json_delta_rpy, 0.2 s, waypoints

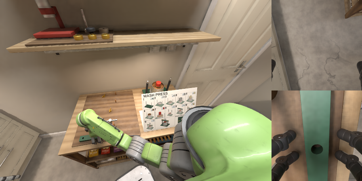R 439 77 875, 0 0 -100, -95 32 0, 59, tips 18 -37 147, 18 37 147, -18 37 146, -18 -37 147. L 421 540 956, 27 6 -96, -49 -85 -19, 126, tips 18 74 147, 18 -74 147, -18 -74 147, -18 74 147. Base. Head -28 44. Camera 105 -36 1561, 63 -34 -70, -47 -88 0

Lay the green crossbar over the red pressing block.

{"right": {"position": {"x": 0.5, "y": 0.1, "z": -0.7}, "thumb": {"thumb_x": 0.0, "thumb_y": 0.2, "thumb_z": 0.0}, "index": {"index_x": 0.0, "index_y": 0.2, "index_z": 0.0}, "middle": {"middle_x": 0.0, "middle_y": -0.8, "middle_z": 0.3}, "ring": {"ring_x": 0.0, "ring_y": 0.0, "ring_z": -0.3}}, "left": {"position": {"x": 0.1, "y": 0.0, "z": -0.1}}, "base": {"forward": 0.1, "left": 0.1, "turn_left": 0.0}, "head": {"pan": 0.1, "tilt": 0.0}}
